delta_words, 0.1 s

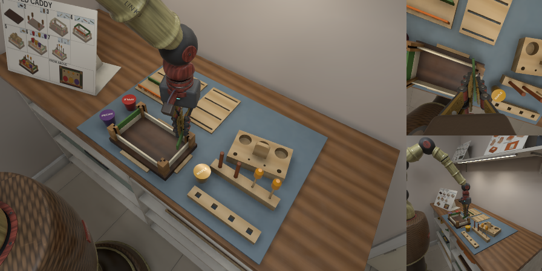R -43 575 463, 0 100 1, 97 0 -24, 5. Base. Camera 695, 2 79 61, 100 -3 0

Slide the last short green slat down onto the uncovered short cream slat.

R left 11 up 1 near 24 cw 13 close 5 B500500500
